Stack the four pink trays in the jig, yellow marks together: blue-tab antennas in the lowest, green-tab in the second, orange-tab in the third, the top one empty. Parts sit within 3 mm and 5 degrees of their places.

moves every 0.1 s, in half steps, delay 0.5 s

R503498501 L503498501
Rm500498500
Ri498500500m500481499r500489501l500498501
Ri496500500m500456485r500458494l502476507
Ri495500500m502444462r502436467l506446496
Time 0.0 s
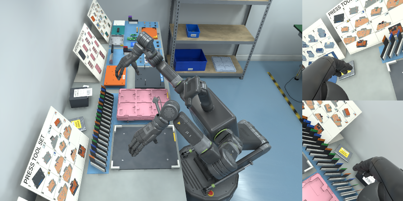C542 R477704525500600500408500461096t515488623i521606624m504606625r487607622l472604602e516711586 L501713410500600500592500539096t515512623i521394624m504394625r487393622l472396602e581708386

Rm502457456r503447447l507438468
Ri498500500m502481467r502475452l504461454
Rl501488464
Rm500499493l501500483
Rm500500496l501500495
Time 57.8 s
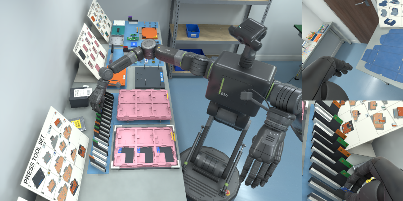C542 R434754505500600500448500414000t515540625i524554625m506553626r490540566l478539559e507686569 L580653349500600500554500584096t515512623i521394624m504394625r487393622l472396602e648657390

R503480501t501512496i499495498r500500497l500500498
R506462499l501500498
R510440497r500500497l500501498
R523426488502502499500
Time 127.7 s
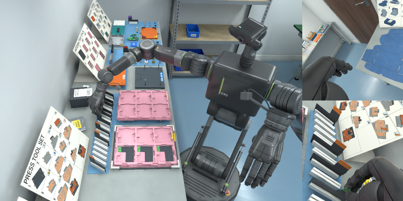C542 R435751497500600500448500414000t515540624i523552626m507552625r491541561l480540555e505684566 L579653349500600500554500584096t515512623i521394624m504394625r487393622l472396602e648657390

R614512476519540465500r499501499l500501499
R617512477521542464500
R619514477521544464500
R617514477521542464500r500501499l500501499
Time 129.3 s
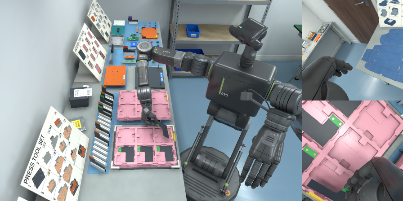C542 R520752478574567503433574495000t515541624i523552626m506552625r490543556l478542551e500683556 L580653349500600500554500584096t515512623i521394624m504394625r487393622l472396602e648657390

R502500499
R501504497503502501500
R501510497504504502500
R502512499
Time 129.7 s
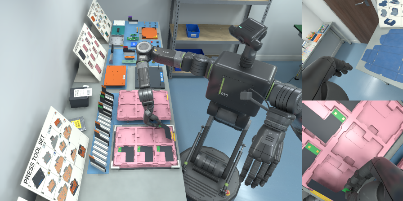C542 R522754478575566501434575497000t515541624i523552626m506552625r490543556l478542551e500683555 L579653349500600500554500584096t515512623i521394624m504394625r487393622l472396602e648657390

R503512501
R503510501
R503506501
hold
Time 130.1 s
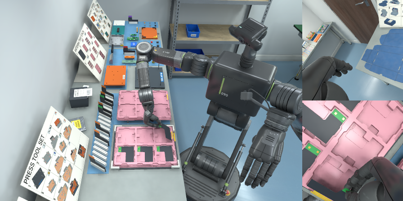C542 R522754477575566501434575498000t515541624i523552626m506552625r490543556l478542551e499683554 L580653349500600500554500584096t515512623i521394624m504394625r487393622l472396602e648657390

hold
hold
R500500500501500497500t501506498i500497499m500497499
R498502501501500495500t500501500i500499500m500499500
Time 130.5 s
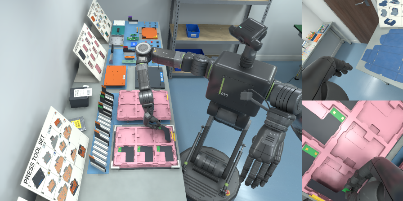C542 R522757477575566501434575499000t515541624i523552626m506552625r490543556l478542551e499683553 L580653349500600500554500584096t515512623i521394624m504394625r487393622l472396602e648657390

R498504501500500493500t500499500i500501500m500501500
R500504500500498496500t500498500i499502500m500502500
R499508498499486505500t500498500i500503500m500503500
R499514498499474517500t500497500i500503500m500503500
R499516498497468525500t500495500i500507500m500505500r500500503l500499503
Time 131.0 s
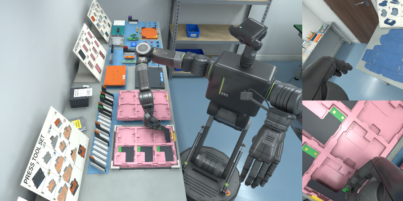C542 R522758477575566501434575499000t515541624i523552626m507552625r490543556l478542551e499683553 L580653349500600500554500584096t515512623i521394624m504394625r487393622l472396602e648657390

R495510499495470526500t500496500m500505500r500499504
R472496500491476528500i500504500r500498507l501498506
R452482501491482528500l500499503
R463470501492488521500r500500503
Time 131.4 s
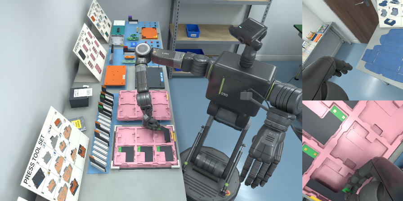C542 R521760477576565504436576497001t515538624i523554626m507554625r490543556l478542551e498683551 L579653349500600500554500584096t515512623i521394624m504394625r487393622l472396602e648657390

R484462500494490513500r500500502l500500502
R487448505493486511500r500500502
R474436511489482513500
R448444526489478516500r500500502l500500502
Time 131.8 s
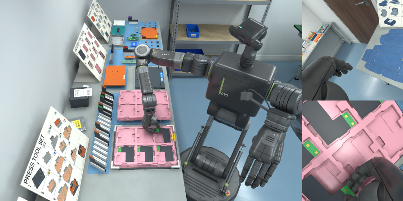C542 R517762477560578517425562479011t515534624i523560626m507560625r490541560l478540554e498683550 L580653349500600500554500584096t515512623i521394624m504394625r487393622l472396602e648657390

R425460538489476516500
R407474547486476515500l501500501
R397482550486476515500l501500501e540516560
R396486553487476517500e537518550
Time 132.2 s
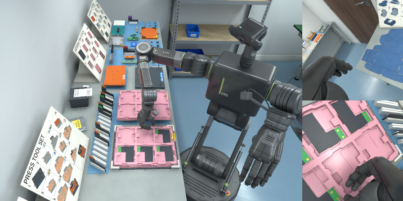C542 R510755478548586517420551468012t515534624i523560626m507560625r490541564l478540557e499683555 L579653349500600500554500584096t515512623i521394624m504394625r487393622l472396602e648657390

R395486554488474519500r500499500e534520540
R393486555488474519500
R395486554487476517500
R395486554487476517500
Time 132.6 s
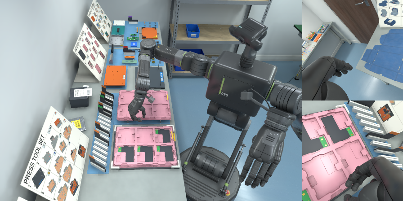C542 R494746485535592516422538450012t515534624i523560626m507560625r490541566l478539559e506684568 L580653349500600500554500584096t515512623i521394624m504394625r487393622l472396602e648657390

R395488554487476517500
R398490552488476519500
R405496548488478519500e489504486
R427514537492482514500e486506480
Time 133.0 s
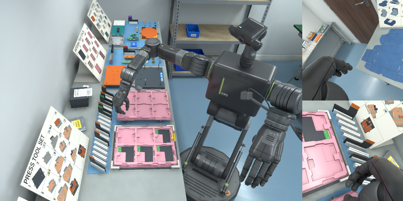C542 R470743496520597512429523433012t515534624i523560626m507560625r490540566l479539560e513688577 L580653349500600500554500584096t515512623i521394624m504394625r487393622l472396602e648657390

R453534526493488509500e484500481
R477546512
R494550506499498503500
R503534501
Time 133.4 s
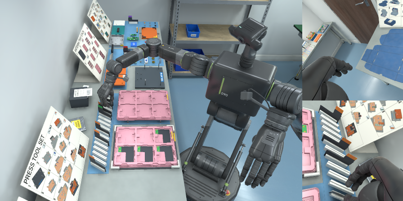C542 R447742507507600505440508420012t515534624i523560626m507560625r490540566l479539560e513688578 L580653349500600500554500584096t515512623i521394624m504394625r487393622l472396602e648657390

R504518500
R504504500
hold
hold
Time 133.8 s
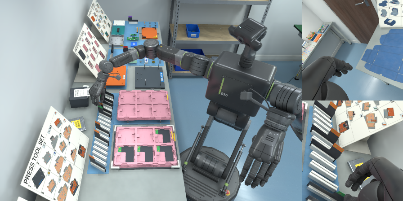C542 R434748513501600500448500415012t515534624i523560626m507560625r490540566l479539560e510688574 L579653349500600500554500584096t515512623i521394624m504394625r487393622l472396602e648657390

hold
hold
Rt500504500i500494499m500495500
hold
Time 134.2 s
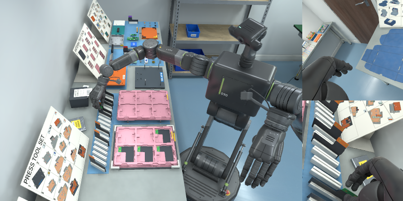C542 R434754513500600499448500414012t515534624i523560626m507560625r490540566l479539560e510688573 L580653349500600500554500584096t515512623i521394624m504394625r487393622l472396602e648657390

Rt500504500i500494500m500495500
Rt500504500i500496500m500495500
Rt500504500i500496500m500495500
Rt500504500i500496500
Rt500501499i500499499m499499499
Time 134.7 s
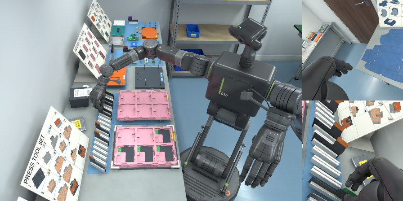C542 R434754513500600500448500414010t515534624i523559626m507560625r490540566l479539560e510688573 L580653349500600500554500584096t515512623i521394624m504394625r487393622l472396602e648657390

Rt501506497i499497498m499497498r500500499l500500499
Rt501511496i499496498m499495497r500500497l500500497
Rt501513496i499495498
R502490499t501511496r500500497
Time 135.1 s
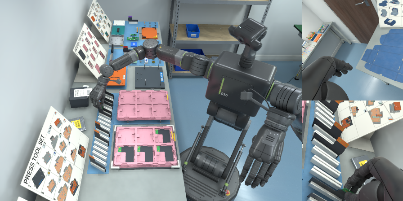C542 R434754513500600500448500414000t515539624i523553626m507553626r490540566l479539560e510688573 L580653349500600500554500584096t515512623i521394624m504394625r487393622l472396602e648657390

R502480499t501511496i498494497m500494497r500500497l501501498
R507462496i498494498l501501498
R515438493r500500497l501501498
R530430484502502499500r500500497l500500498
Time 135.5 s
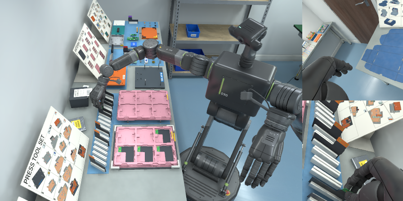C542 R434754513500600500448500414000t515540624i523552625m506552625r490540565l479539559e510688573 L580653349500600500554500584096t515512623i521394624m504394625r487393622l472396602e648657390

R551442469504508495500
R570464458510516485500r500501497l500500498
R580490450513528476500
R584506445518538468500
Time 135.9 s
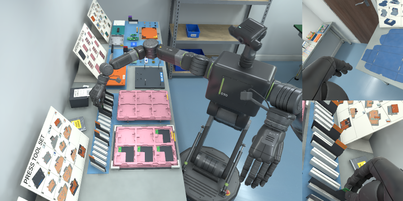C542 R434750513500600500448500414000t515541624i523552625m507552625r490540561l479540556e510688574 L579653349500600500554500584096t515512623i521394624m504394625r487393622l472396602e648657390

R582514446521542464500r500501499l500501498
R579516448520544463500
R579516448520544463500
R581516449521544462500r499501499
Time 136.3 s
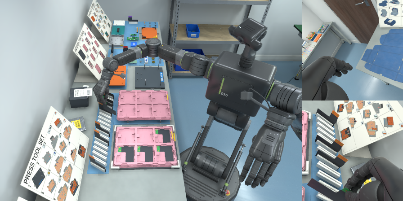C542 R444739507505600503443505418000t515541624i523552625m507552625r490540559l479540553e513688577 L580653349500600500554500584096t515512623i521394624m504394625r487393622l472396602e648657390

R582518451521544462500
R581518452521544464500
R582518453521544464500e473488446
R575522458518538468500e477490451
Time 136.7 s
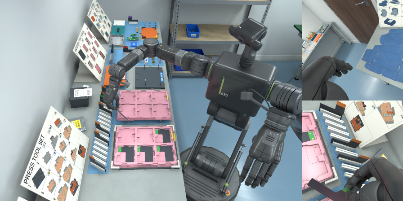C542 R463741496532594511426532440000t515541624i523552625m507552625r490541557l478541551e508685571 L580653349500600500554500584096t515512623i521394624m504394625r487393622l472396602e648657390

R561530466513530476500e483494459
R544532476509518483500e489502469
R525524487502508492500e492498484
R511516496e499500494
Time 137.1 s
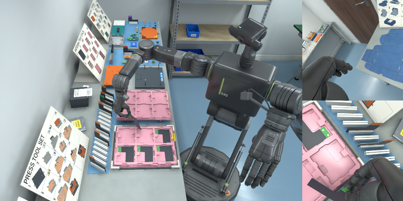C542 R481745485559580510424559472000t515541624i523552625m507552625r490542556l478542551e502683560 L579653349500600500554500584096t515512623i521394624m504394625r487393622l472396602e648657390

R504506500
R503500501
hold
hold
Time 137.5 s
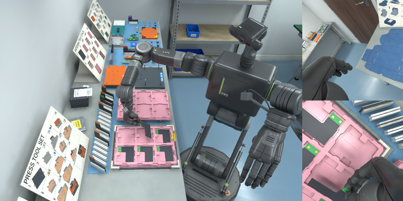C542 R494751477575566503434575496000t515541624i523552625m507552625r490542556l478542551e498682551 L580653349500600500554500584096t515512623i521394624m504394625r487393622l472396602e648657390

hold
hold
hold
hold
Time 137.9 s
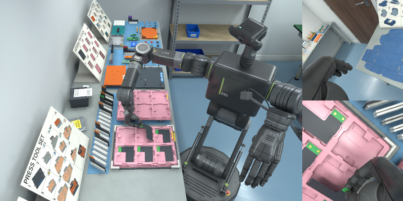C542 R496754477576566502435576496000t515541624i523552625m507552625r490542556l478542551e498682551 L580653349500600500554500584096t515512623i521394624m504394625r487393622l472396602e648657390

R501504502
R501508502
R503512501
R503514501
R503512501
R502508499
hold
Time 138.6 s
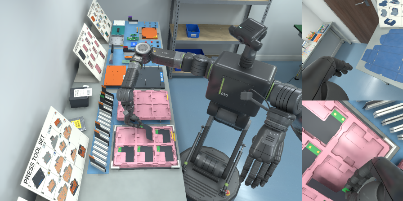C542 R495755477575566502434575496000t515541624i523552625m507552625r490542556l478542551e498682551 L580653349500600500554500584096t515512623i521394624m504394625r487393622l472396602e648657390

hold
hold
R501500502499500498500t500505499i500497499m499498499
R498502501500500496500t500501500i500499500m500499500
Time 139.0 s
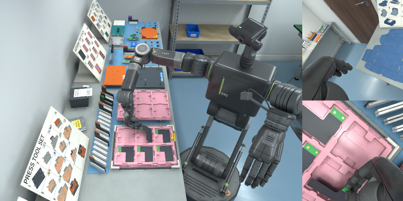C542 R495758477575566502435575496000t515541624i523552625m507552625r490542556l478542551e498682550 L579653349500600500554500584096t515512623i521394624m504394625r487393622l472396602e648657390

R498502501500500493500t500499500i500501500m500501500
R500502500500498496500t500499500i500502500m500502500
R500508500500486507500t500498499i500503499m500503499
R499512498499474517500t500497500i500503500m500503500
R499514498496468524500t500494500i500506500m500506500r500500503l500499503
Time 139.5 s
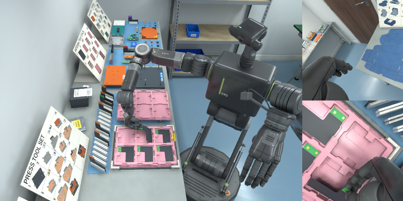C542 R495758477576565501435576496000t515540624i523552625m507552625r490542556l478542551e498683549 L580653349500600500554500584096t515512623i521394624m504394625r487393622l472396602e648657390

R495512499493470527500t500496500r500499504
R472498500492476530500t500498500r500498508l501498506
R453482500492482530500
R462468499492488521500l500500503
